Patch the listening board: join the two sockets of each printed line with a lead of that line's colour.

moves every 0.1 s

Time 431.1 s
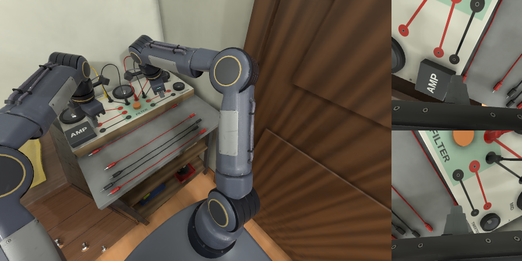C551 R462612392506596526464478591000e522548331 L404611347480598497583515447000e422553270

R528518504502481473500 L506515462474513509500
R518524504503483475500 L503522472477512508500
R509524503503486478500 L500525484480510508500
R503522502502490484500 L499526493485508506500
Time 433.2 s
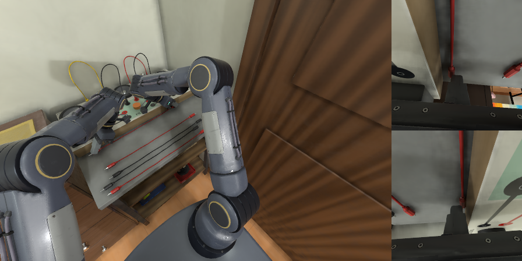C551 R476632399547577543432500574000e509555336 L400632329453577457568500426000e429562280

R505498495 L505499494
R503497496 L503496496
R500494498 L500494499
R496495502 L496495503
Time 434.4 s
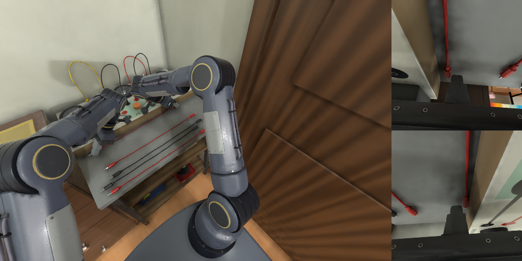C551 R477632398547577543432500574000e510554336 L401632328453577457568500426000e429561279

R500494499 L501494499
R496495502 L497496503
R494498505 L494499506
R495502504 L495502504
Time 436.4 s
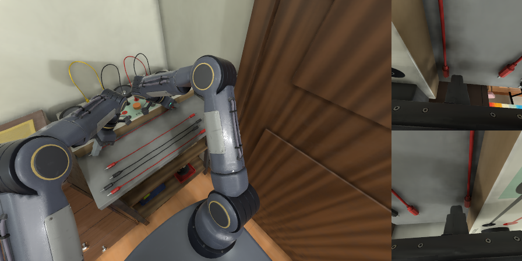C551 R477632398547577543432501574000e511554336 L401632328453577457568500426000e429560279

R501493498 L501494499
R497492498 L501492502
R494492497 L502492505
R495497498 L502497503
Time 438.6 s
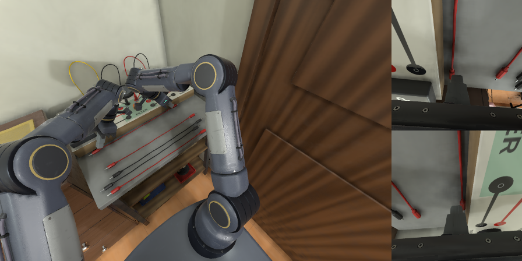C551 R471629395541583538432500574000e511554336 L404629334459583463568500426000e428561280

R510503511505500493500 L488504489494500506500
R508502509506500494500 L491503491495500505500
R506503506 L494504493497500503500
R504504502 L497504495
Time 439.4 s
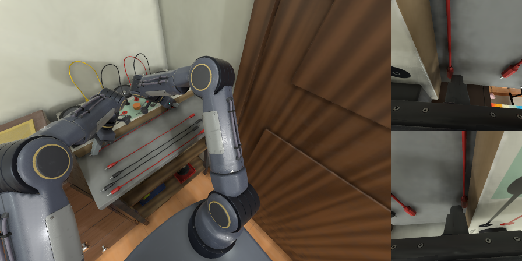C551 R476632399547577543432500574000e510554336 L401632329453577457568500426000e429561279

R502496496 L503496496
R500494498 L500494499
R496495502 L496495503
R494498506 L494499506
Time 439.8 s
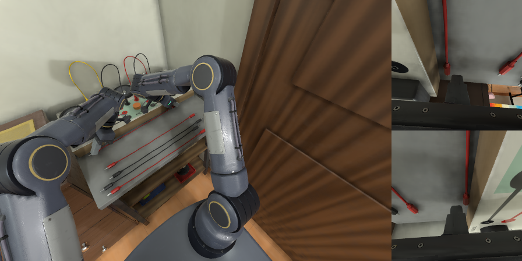C551 R476631399547577543432500574000e510554336 L400631329453577457568500426000e429560279

R495502505 L495503504
R499504501 L498505501
R502502497 L501503497
R504500495 L504500495
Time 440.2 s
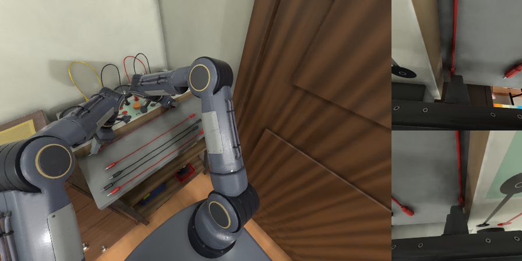C551 R476632400547577543432500574000e509555336 L400632330453577457568500426000e428562280

R504499494 L505500494
R504499494 L504499495
R502496496 L502497496
R500494499 L500494498
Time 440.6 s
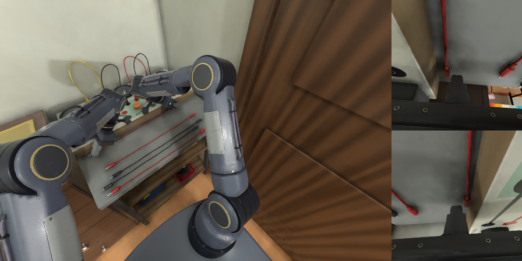C551 R477632398547577543432500574000e510554335 L401632328453577457568500426000e429560279

R496495503 L497495503
R494498506 L494498506
R495502504 L495503504
R499504501 L498505500
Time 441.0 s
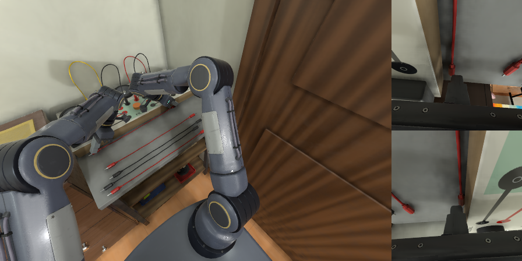C551 R475631400547577543432500574000e509555336 L400631330453577457568500426000e429562280

R502503497e502503503 L501503497
R504500495 L503500495
R504499495 L504500494
R503498495 L504499494
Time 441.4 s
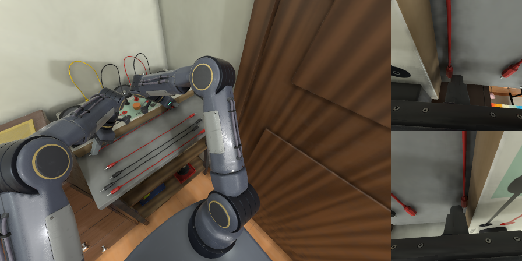C551 R476632399547577543432500574000e510555336 L400632329453577457568500426000e429561279

R502496496 L503497496
R500494498 L501494499
R497495501 L498495502
R496498504 L495498504
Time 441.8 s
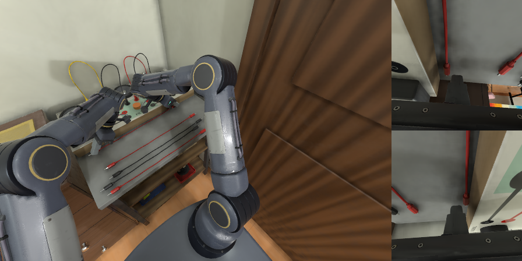C551 R476630399547577543432500574000e511554336 L401631329453577457568500426000e429560279

R497502503 L496503503
R499504500 L499505500
R502503497 L502503497
R504501495 L503500495
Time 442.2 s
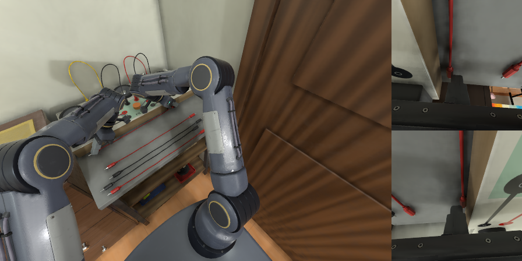C551 R476632399547577543433500574000e510555336 L400632329453577457568500426000e429561280

R504499494 L504499494
R503498495500500500517 L504499494500500500517
R502496497 L503497497
R501494498 L502494499
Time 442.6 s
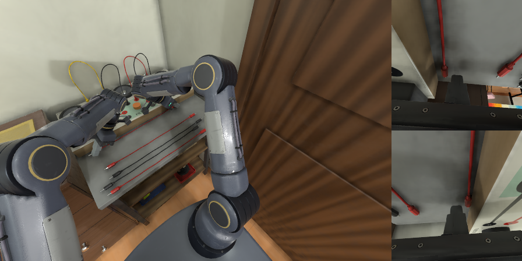C551 R477631398547577543432500574000e511554336 L402632327453577457568500426000e429560279

R497492498 L501492502
R494492497 L502492504
R495496497 L501497503
R499501499 L500502501
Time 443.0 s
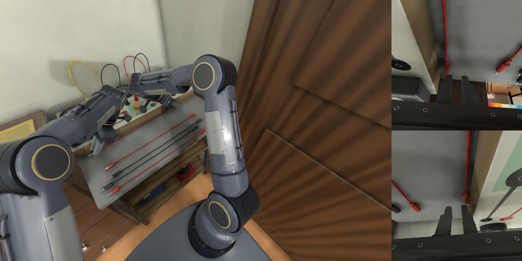C551 R476629397547577543432500574017e511553335 L402629329453577457568500426017e430560279

hold
hold
hold
R500499499500500500483 L500499499500500500483
hold
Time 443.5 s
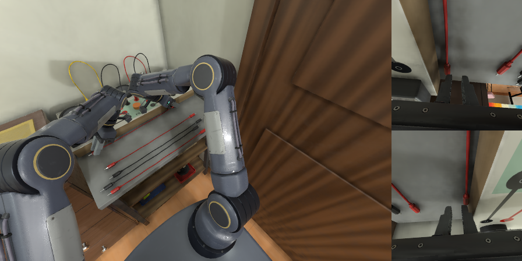C551 R476630397547577543432500574017e510554335 L402630329453577457568500426017e430561279

hold
L500500498
hold
hold
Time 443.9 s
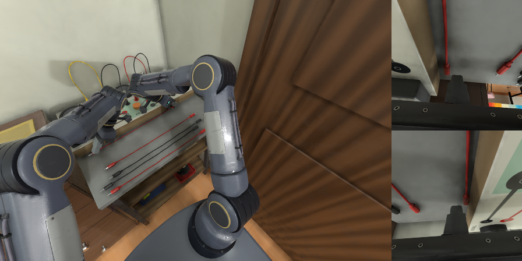C551 R476630397547577543432500574000e510554335 L402630329453577457568500426000e430560279

R500499499501499500500 L500499500
R499500503505496503500 L496500502
R497500507508494506500 L491501504500500501500
R496501508507494506500 L489502505
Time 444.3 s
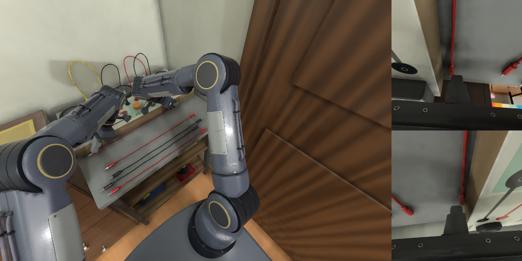C551 R475630399542576550429493570000e513552334 L400630330453577457568500426000e429562280

R496502507506495505500 L489502505
R498503504503497503500 L493503502
R499503501 L497503500
R500502499 L500502499
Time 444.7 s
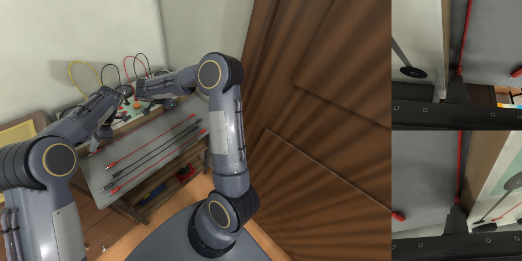C551 R474632401535575555426486566000e514551334 L397632332453577457568500426000e428564282

R500501499 L500502499
hold
R500501499
hold
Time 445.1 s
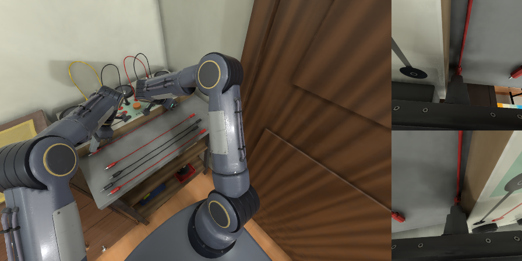C551 R474632401535575556426486566000e514552334 L397632332452577457568500426000e428564282

hold
R502501497 L502502497
R503501495 L504502495
R504501494 L505502493
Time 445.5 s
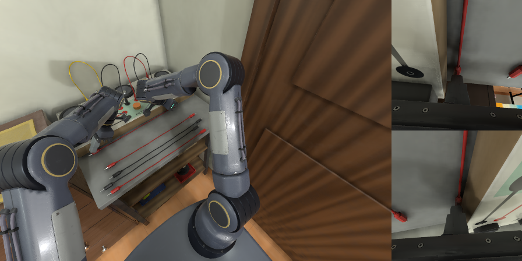C551 R475632400536575556426486566000e514551334 L398632331452576457568501426000e428563282

R504500494 L504502494
R503497496 L502499496
R500494499 L500496498
R497495502 L499496500
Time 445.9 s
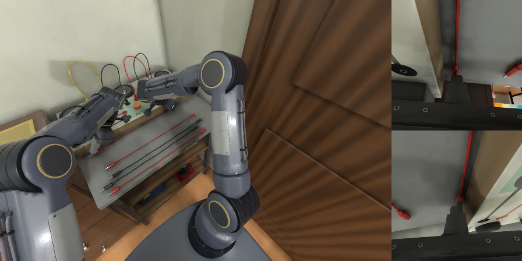C551 R476631400535575555426486566000e515550333 L399631330453577457568500426000e429562280

R494497505 L497498503
hold
hold
R500499499
hold
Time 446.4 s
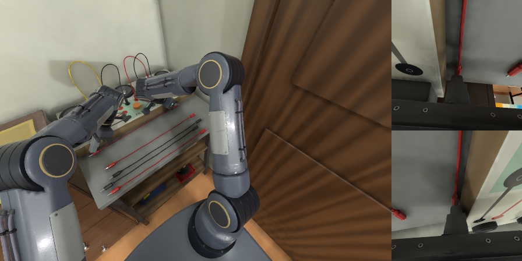C551 R474631401535575555426486566000e514551333 L398631331453577457568500426000e429563281

hold
R500501499 L500502499
R500503499 L501504498
R502503497 L502503497
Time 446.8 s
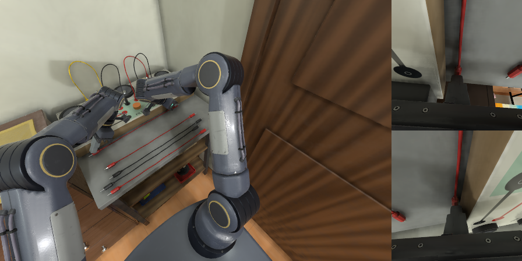C551 R474632401535575555426486566000e514551334 L398632331452577457568501426000e429563281

R503501495 L503502495
R504501494 L504502494
R504501494 L504502494
R502498496 L503499496
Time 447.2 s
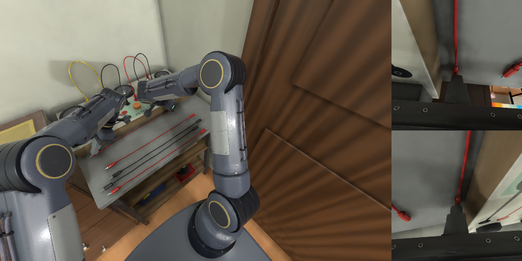C551 R476632399536575555426486566000e515550333 L400632329452577457568500426000e429562280

R500495499 L500496498
R498495502497503498500 L498496501
R496497503495506495500 L496498503
R496502502496505496500 L496502503
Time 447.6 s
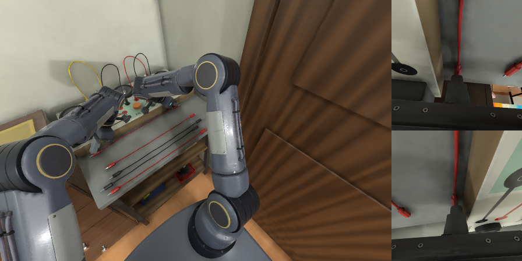C551 R475631400540576551429491570000e512552334 L399631330453577457568500426000e429562280

R499504500 L499504500
R503502497 L503503496
R505501494 L505502493
R506501493 L506502492
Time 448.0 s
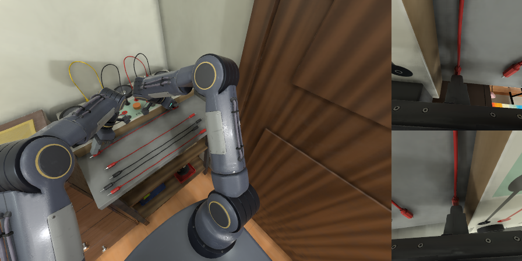C550 R476632399542576549430493571000e512553335 L400632329452577457568501426000e429561280

R506501493 L505502493
R506501493 L506502493
R506500493500500500517 L506501492500500500517
R504498495 L504499495
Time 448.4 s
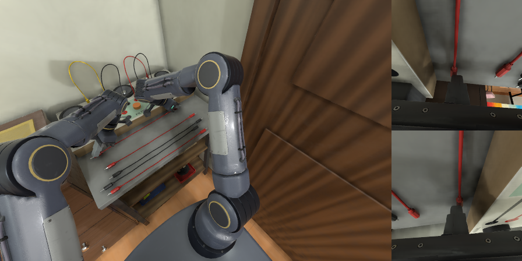C551 R478632397542576549430493571000e514551333 L402632327452576457568501426000e429559278

R501493498 L501495498
R495490500497502497500 L500492503
R491491501495503495500 L499491507
R493497500496502496500 L499497506
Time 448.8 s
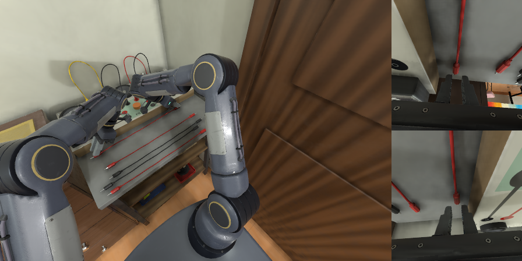C551 R476629397546576545431498573017e511552334 L402629328452577457568501426017e430560279

R498501499 L500501502
hold
R500500499500500500500 L500500499
R500499499
hold
R500500499 L500501499
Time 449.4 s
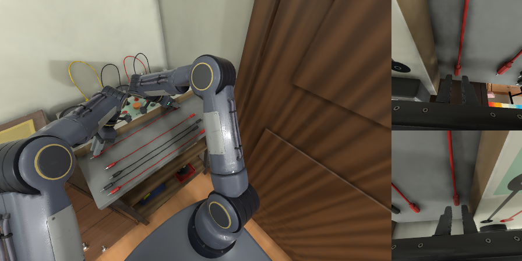C551 R476630397547577543432501573017e510553335 L402630329452577457568501426017e430560279

R500504499500501500500 L500506499
R500509499e499506507 L499510499500500499500
R500510499 L499511499
R500509499 L500508499
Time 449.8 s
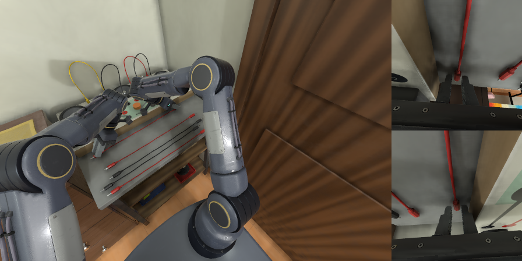C551 R476633397548577543433501574017e510555336 L402634329453577457568500426017e430562280

L501504499
L500501499
R500499499
R500499499500500501483 L500500499500500500483
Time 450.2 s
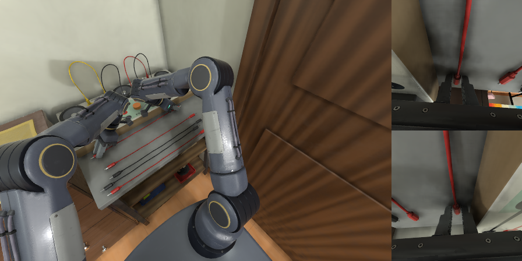C551 R476635397548577543433501574017e509555337 L402635329453577457568500426017e429562281

hold
R500499499
hold
hold
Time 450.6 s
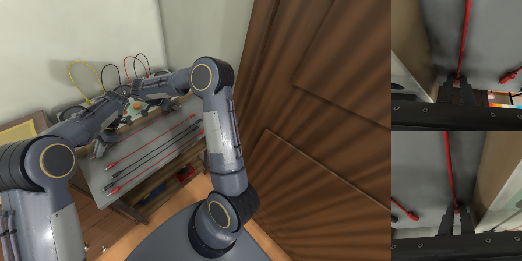C551 R476635397547577543433500574011e510555337 L402635329453577456568500426011e429562281

hold
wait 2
R498490498500502502500 L501491500503499500500
R497479496499504506500 L502482501506497499500
R495470494499507513500 L504473502513493497500
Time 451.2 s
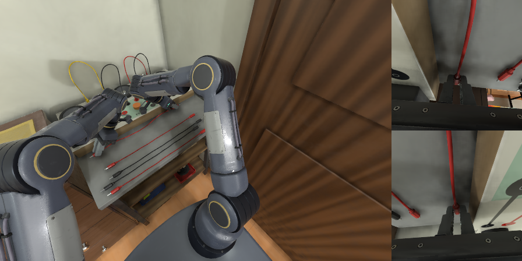C551 R475632397546578542434499575011e511554335 L402633329454578458569502427011e429560279

R494466494498511519500 L504470504519489495500
R487463493497514525500 L503466508524486494500
R479464493496516527500 L500466514527485494500
R469471492496517528500 L496470521528484493500
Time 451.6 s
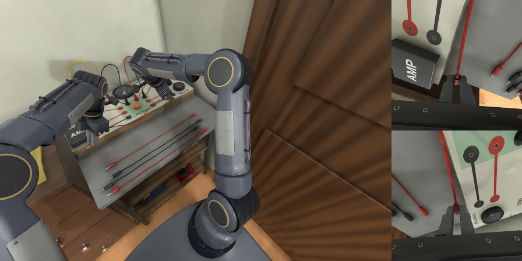C551 R469616394523592531455482587011e519549331 L403618334467592481582518446011e426550268

R461481492497517528500 L491477528527484493500
R457490493497516528500 L487486533528484494500
R454495493496517529500 L485491535529484494500
R455497493497517529500 L484496535528484494500
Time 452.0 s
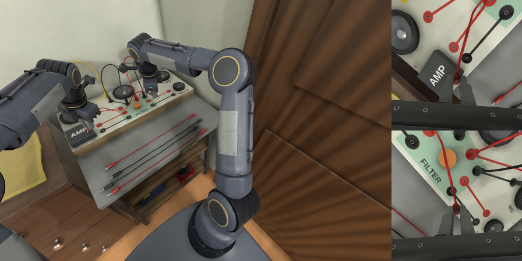C551 R454611392494597525484475595011e521548331 L399611346476597509593525473011e421547262

R455498493497517529500 L483497536528484493500
R455498493497516529500 L483498536529484493500
R455497493497516529500 L483498535529485494500
R455498493497516529500 L484500535528485494500
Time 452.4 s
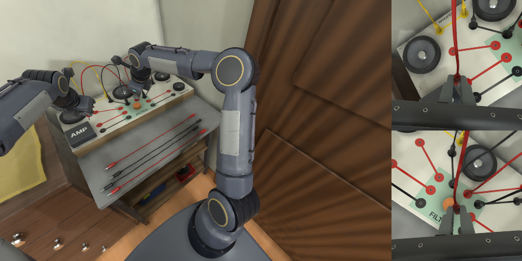C551 R432610389456586527523482596011e523548331 L391610364479586547598518510011e417547259

R457500493497515528500 L485502533526485495500
R465504494498513523500 L488505528523487496500
R473507494498510518500 L491507521518490496500
R478513495499507512500 L493512516512494497500
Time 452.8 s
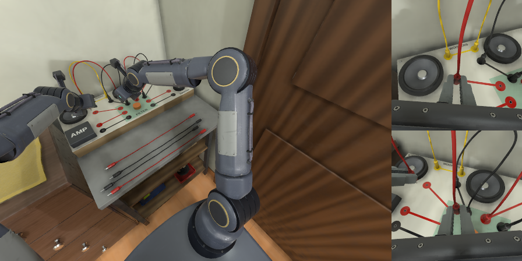C551 R417610387436569534544496590011e520548330 L386611375474569567595505531011e418549262

R484517496500503506500 L495516511506497499500
R491513497500501502500 L497513505
R498506499 L501506501
hold
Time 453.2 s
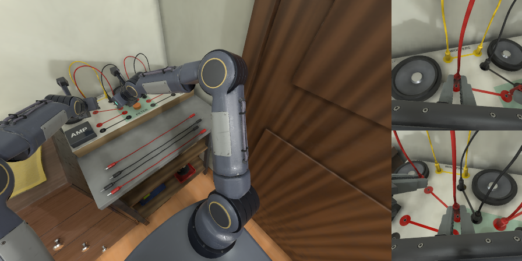C551 R411616386432564537548501588011e515549331 L384617380473564572593500536011e419551266

L500500499
hold
hold
R500500499
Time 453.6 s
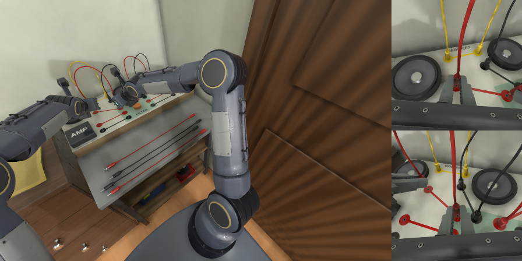C551 R412617386433564537548501588011e515549331 L384617380473564571593500536011e419552266

R500502498 L501501499501500500500
R500504498500500499500 L501503499
R500504498 L501504498
R500505499 L501504499
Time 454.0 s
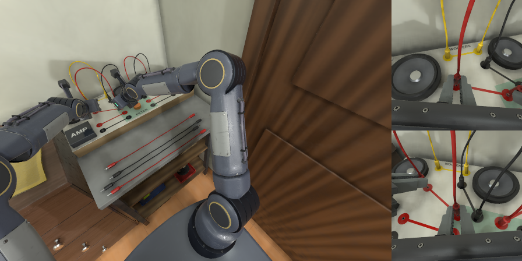C551 R411619386433565537548500588011e514549331 L385619379473564572593500536011e419552266

R500505499 L501504499
R500505499 L500505499
R500506499 L500506499
R500507499 L500507499500500499500
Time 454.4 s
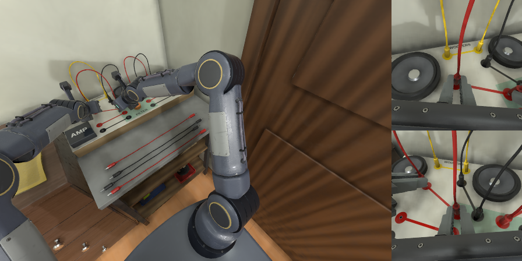C550 R411621386433564537548500588011e513549331 L385620380473563572593500536011e419552267

R500507499 L500508499
R501507499 L500508498
R501510499 L500510498
R501511498 L500512498
